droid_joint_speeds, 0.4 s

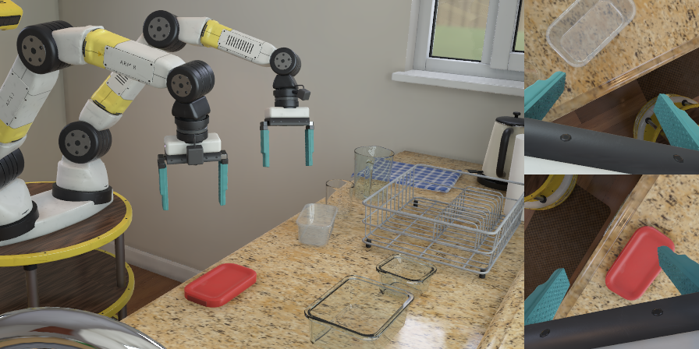R joints -16 33 -9 71 1 79 52, 657 -66 181, -4 8 -100, 69 72 3, 110. L joints 26 27 10 78 2 66 -57, 660 327 173, 19 -21 -96, -63 -78 4, 110. Camera 1434 -1044 649, -50 81 -31, 84 54 3

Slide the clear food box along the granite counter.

[0.04, 0.22, -0.11, -0.08, 0.18, -0.15, 0.52, 0.00, 0.09, 0.35, 0.22, -0.35, 0.10, 0.00, -0.62, 0.00]
